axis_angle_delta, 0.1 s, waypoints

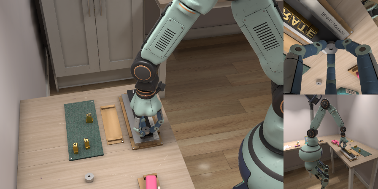R 370 -57 60, 0 0 -100, -50 87 1, 20, tips 0 -18 147, 16 9 147, -16 10 147. Base. Camera 320 775 922, 6 -76 -65, -100 -7 0

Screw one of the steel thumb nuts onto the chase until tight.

position: 0.0 0.0 0.1; rotation: 0.00 0.01 -1.00 41.3; gripper: 0.5; thumb: 0.0 1.8 -0.9; index: -2.2 -1.2 -1.3; middle: 2.0 -1.4 -1.3
base: 0.0 0.0 0.0
